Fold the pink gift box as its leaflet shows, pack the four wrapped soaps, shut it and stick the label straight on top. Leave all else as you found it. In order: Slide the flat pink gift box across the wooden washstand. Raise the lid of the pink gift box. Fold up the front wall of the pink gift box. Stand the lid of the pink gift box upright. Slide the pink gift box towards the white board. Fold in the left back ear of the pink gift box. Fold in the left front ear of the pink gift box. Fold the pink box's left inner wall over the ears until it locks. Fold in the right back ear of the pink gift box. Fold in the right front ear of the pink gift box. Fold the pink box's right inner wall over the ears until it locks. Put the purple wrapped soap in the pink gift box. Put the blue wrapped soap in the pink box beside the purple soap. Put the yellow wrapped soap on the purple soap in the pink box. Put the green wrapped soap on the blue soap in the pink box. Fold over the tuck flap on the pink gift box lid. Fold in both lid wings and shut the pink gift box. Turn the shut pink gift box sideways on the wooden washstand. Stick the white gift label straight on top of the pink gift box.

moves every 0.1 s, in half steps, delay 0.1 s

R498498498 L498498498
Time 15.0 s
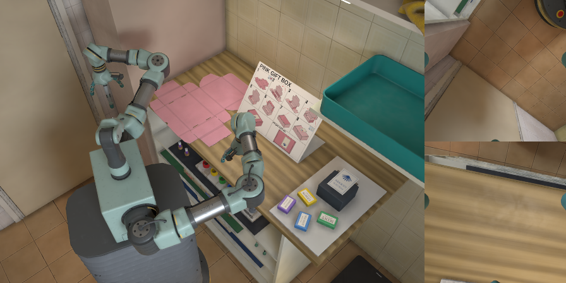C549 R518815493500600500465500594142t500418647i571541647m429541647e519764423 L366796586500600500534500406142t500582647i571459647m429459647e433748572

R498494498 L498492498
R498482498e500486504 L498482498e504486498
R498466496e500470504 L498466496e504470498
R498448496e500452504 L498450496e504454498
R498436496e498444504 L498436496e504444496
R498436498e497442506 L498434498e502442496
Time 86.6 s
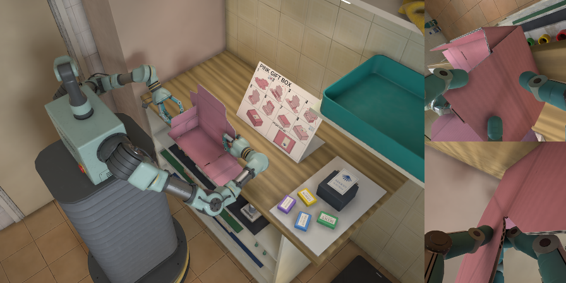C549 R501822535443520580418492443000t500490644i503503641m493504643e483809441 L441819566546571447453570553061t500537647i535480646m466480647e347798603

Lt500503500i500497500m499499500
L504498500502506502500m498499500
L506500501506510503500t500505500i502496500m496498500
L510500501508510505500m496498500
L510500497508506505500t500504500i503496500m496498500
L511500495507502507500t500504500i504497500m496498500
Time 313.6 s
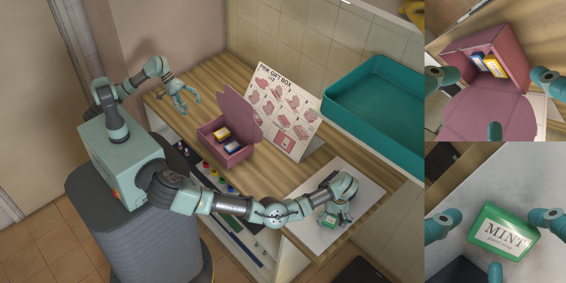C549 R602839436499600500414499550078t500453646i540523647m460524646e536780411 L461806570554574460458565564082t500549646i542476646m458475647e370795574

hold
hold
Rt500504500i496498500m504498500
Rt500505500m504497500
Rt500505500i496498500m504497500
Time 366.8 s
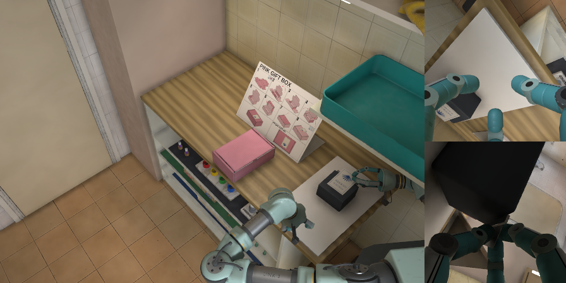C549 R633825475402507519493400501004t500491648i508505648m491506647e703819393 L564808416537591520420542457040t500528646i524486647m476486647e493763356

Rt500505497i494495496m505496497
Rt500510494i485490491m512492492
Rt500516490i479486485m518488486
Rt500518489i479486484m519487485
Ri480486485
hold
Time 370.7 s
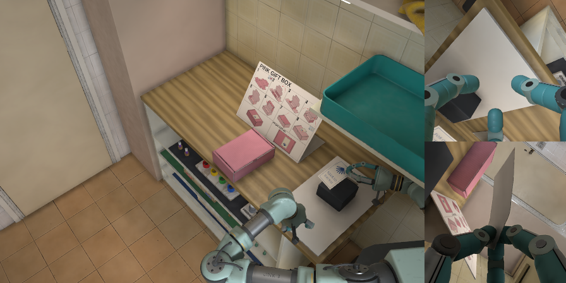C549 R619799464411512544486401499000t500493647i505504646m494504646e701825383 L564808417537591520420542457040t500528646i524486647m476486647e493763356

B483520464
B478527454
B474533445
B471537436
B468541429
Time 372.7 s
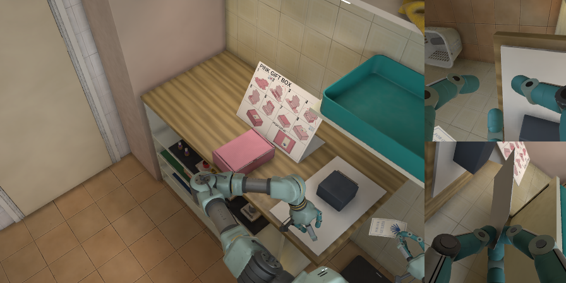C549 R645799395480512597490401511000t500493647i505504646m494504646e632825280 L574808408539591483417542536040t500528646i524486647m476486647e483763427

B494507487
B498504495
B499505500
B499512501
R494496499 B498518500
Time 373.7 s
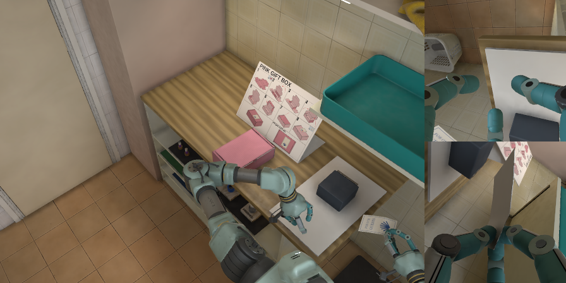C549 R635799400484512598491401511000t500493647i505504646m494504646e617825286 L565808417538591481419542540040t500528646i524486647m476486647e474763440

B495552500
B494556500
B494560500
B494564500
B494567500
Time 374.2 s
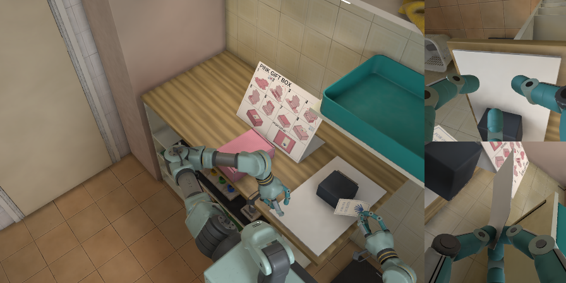C549 R617799419484512598491401511000t500493647i505504646m494504646e599825305 L547808436538591481419542540040t500528646i524486647m476486647e455763459

B493569500
B493571500
B493572500
B493573500
B492573500
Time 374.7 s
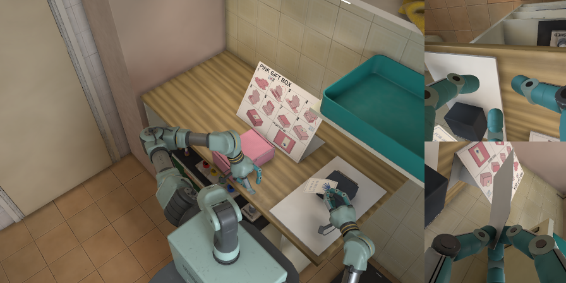C549 R593799444485512598491401511000t500493647i505504646m494504646e575825330 L522808460538591481419542540040t500528646i524486647m476486647e431763483

B493573499
B493571500
B493570500
B493568500
B494566499
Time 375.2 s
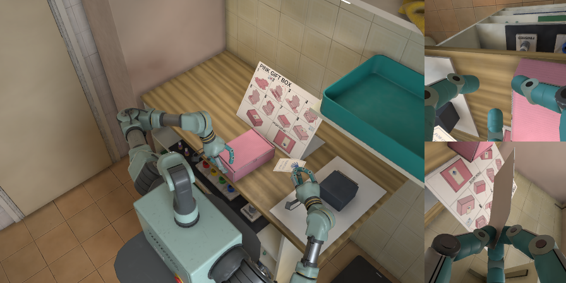C549 R567799469485512598491401511000t500493647i505504646m494504646e550825355 L497808486538591481419542540040t500528646i524486647m476486647e406763509

B494562500
B494558500
B494554500
B495550500
B496546500
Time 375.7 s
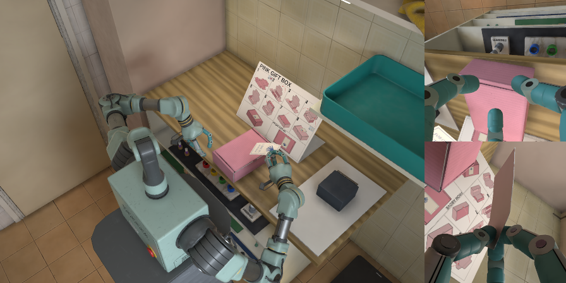C549 R548799489485512598491401511000t500493647i505504646m494504646e528825377 L478808506538591481419542540040t500528646i524486647m476486647e385763531

B496540500
B496534500
B497528500
B498523500
B499516500
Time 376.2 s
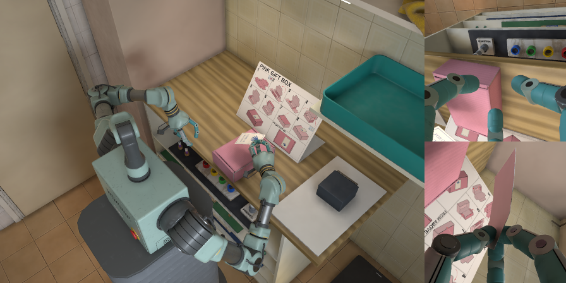C549 R532799505485512598491401511000t500493647i505504646m494504646e515825390 L462808522538591481419542540040t500528646i524486647m476486647e372763545

B499510500
hold
hold
hold
hold
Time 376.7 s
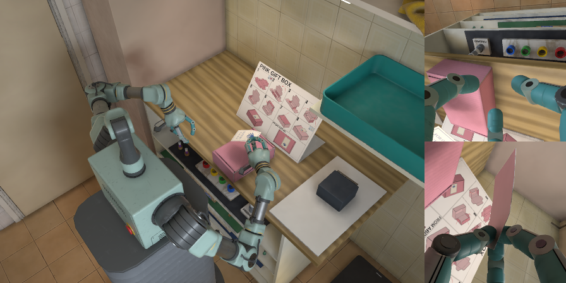C549 R529799508485512598491401511000t500493647i505504646m494504646e512825394 L459808525538591481419542540040t500528646i524486647m476486647e369763548

hold
hold
Re517492492
Re538482476
Re560470464
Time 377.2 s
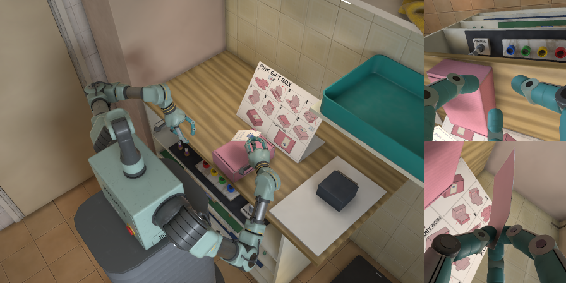C549 R529799508485512598491401511000t500493647i505504646m494504646e512825394 L459808525538591481419542540040t500528646i524486647m476486647e368763548

Re566462460
R500496496e566458464
R498496498e561458470 L500496498t500497500i497502500m503502500
R494498503498504496500e533476489 L510496503504508502500t500495500i496502500m505503500
R487500509493510491500e501500512 L525496510506516505500i496503500
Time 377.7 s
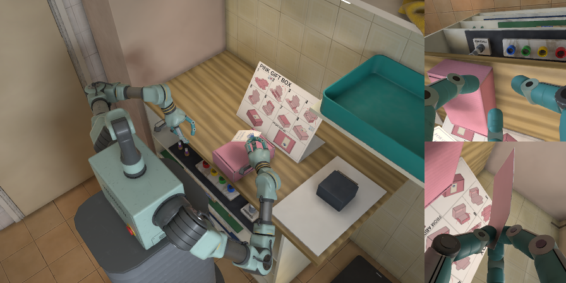C549 R530799508485512598491401511000t500493647i505504646m494504646e524818386 L459808525538591481419542540039t500527646i524486647m476486647e368763548

R480502518489518487500e464522539 L544496518509526507500t500495500i495503500m505503500
R477504526483526484500e444534557 L556498525513534507500t500495500i495503500m505503500
R475506530482530482500 L562496528515538509500t500495500i495502500m505503500
R475506530482532480500 L564496528517540510500t500495500i495502500m505503500
R475504528482532480500 L566494526517540512500t500495500i495503500m505503500
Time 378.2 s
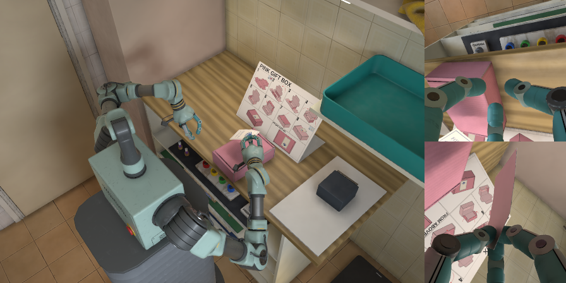C549 R526801513499521598484404521000t500493647i505504646m494504646e519821393 L468808529530593481426535557022t500519646i517490647m484491647e382768551

R475506526482532480500 L566494526517540510500t500495500i495503500m505503500
R480506524482532480500 L566494526517540510500t500495500i495503500m505503500
R482510520482530480500e436508564 L564494528517540510500t500495500i495503500m505503500
R482522518482526480500e461500547 L564494528517540510500t500495500i495503500m505503500
R483538514482520482500e485496527 L564494528517538510500t500495500i495503499m505503499
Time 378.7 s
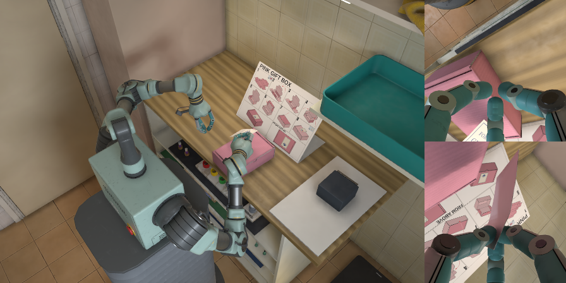C549 R522803518525532591477410538000t500493647i505504646m494504646e502826408 L481808536517597485445522580006t500512647i510494647m491495647e404768553

R489536509e499496512 L564496526515538511500t500495500i495503499m504502499
Re504498504 L564496526517538512500t500498500i498501499m502501499
L564496526517540510500t500496498i494504497m507504497
R498498498500500500500 L564494526517540510500t500496497i493504496
L556496523515536507500
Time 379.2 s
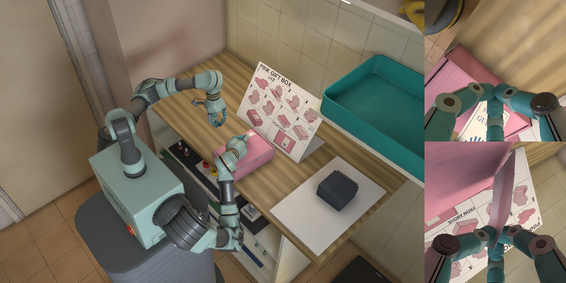C549 R521809521536537586474416547000t500493647i505504646m494504646e500826411 L494807543506600493469509595000t500508647i507496647m493496648e423766551

R498498498 L546494520511528507500t500496498i494503497
R503508490 L527498513508518505500
R507518485498500498500 L514496503
R512528477 L515500487
R514530475496500498500 L527504470
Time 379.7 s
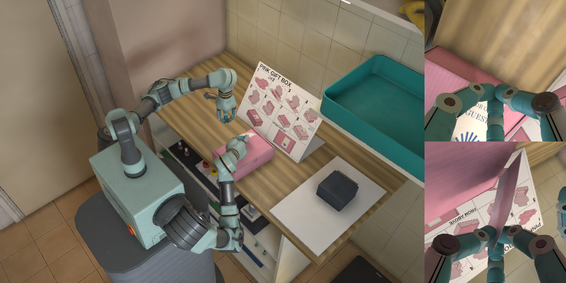C549 R521810520536537586474416547000t500493647i505504646m494504646e500826410 L503807548500600499488501599000t500508647i507496647m494497648e435764548

R514532475 L545510452e549516473
R514532475498500498500 L558514441e560520464
R514528479498500498500 L558514441
R510522481i479488485 L549510448
R505512488 L529506467
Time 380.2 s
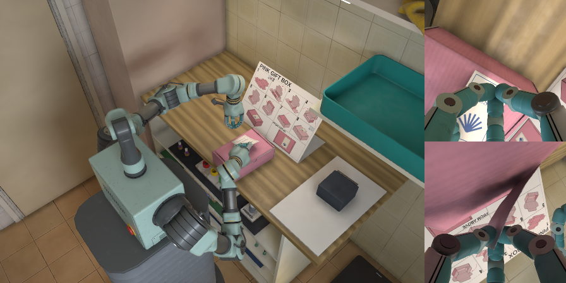C549 R524818515537538585472417549000t500493647i505504646m494504646e502828403 L512810539500600500488500599000t500508647i507496647m494497648e444767543

L514500481
L503498494
L498496498500500498500
R500498498 Lt500496498
hold
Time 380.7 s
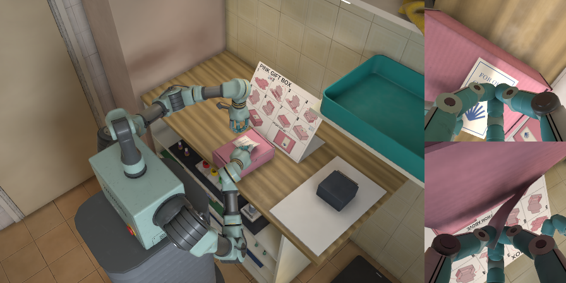C549 R525819514537538585472418549000t500493647i505504646m494504646e502828401 L516811536500600500488500599000t500508647i507496647m494497648e448767540

L500498496i495503497
R500494498500498500500 L503510494
R500494500500496500500 L507526493
L509548489
R500496500 L513560487m506503496
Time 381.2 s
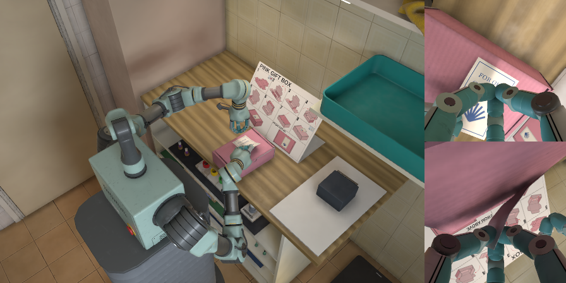C549 R525819514536538585472418549000t500493647i505504646m494504646e503828401 L517813535500600500488500599000t500508647i507497647m494497648e448768540

L511560487
L511552489
L507542493
Rt500513492i483490488m515490489 L502536496
Rt500505497i493496496m506496496 L498524496t500497498m505503497
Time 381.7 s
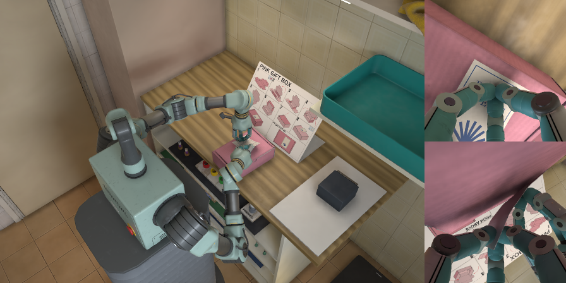C549 R525819515535538585471418549000t500493647i505504646m494504646e503828401 L520825533500600500488500599000t500508647i507497647m494497647e450777536

R500496498t500499500i501500500m499500500 Lt500494496i491505495m508505495
Rt500498500i502501500m498501500 Lt500486492i482510487m519511487
Rt500497500i503502500m498502500 L498514500t500479487i473515479m527516478
Rt500497500i503502500m497502500 Lt500478487i473515478m528516477
Rt500491499i508504500m493504500 Li473515478
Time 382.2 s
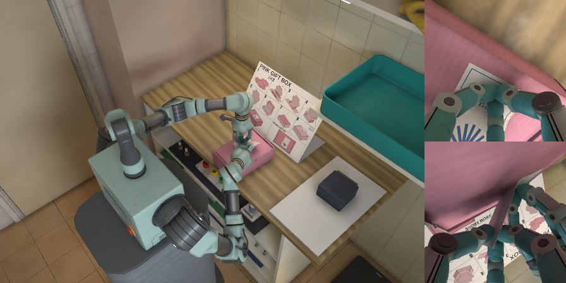C549 R525819515535538585471418549003t500490647i507505647m492505646e504827401 L520826533501600500488500599000t500507645i506497646m495497646e450778535

Rt500491499
Rt500492499
Rt500496499
hold
R498496498t500501499m499500500
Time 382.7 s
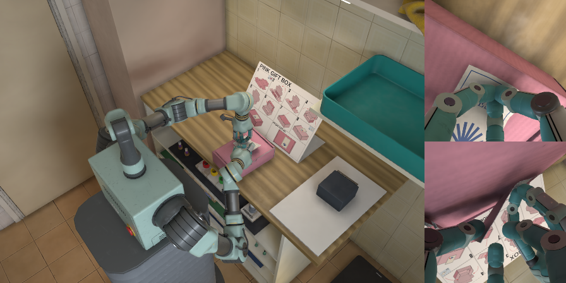C549 R525819515535538585471418549022t500478647i515509647m485509646e504827401 L520826533501600500488500599000t500506645i505497646m495497646e450778535

Rt500502499
R498494500t500503500
Rt500504500
Rt500504500
R500496498
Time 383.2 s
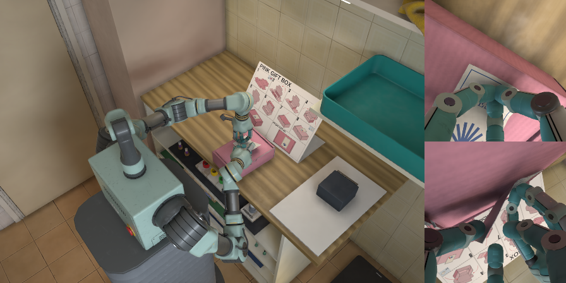C549 R525818515535538585471418549021t500480646i515509647m485509646e504827401 L520826533501600500488500599000t500506646i505497646m495497646e450778535

Rt500502500
R500498496
R502498496
hold
R502498496
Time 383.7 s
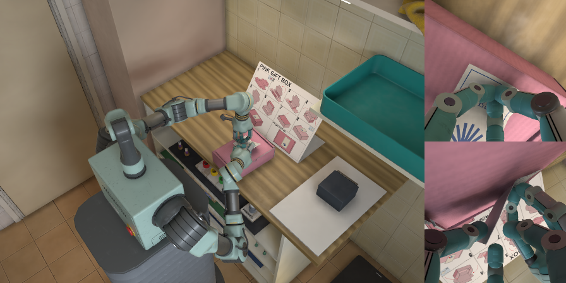C549 R525818515535538585471418549020t500482647i515509647m485509646e504827401 L520826533501600500488500599000t500506646i505497646m495497646e450778535

hold
hold
R500496496
R500496496
hold
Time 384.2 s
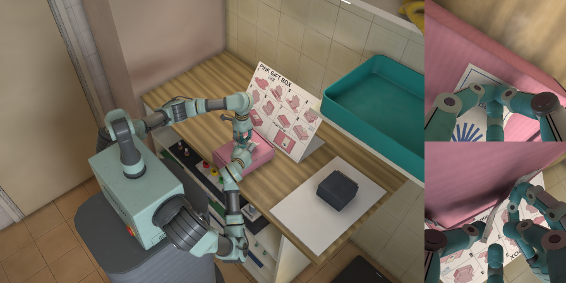C549 R525818514535538585471418549020t500482647i515509647m485509646e504827401 L520826533501600500488500599000t500506646i505497646m495497646e450778535

R503498494
Rt500501499
hold
R501496494
hold
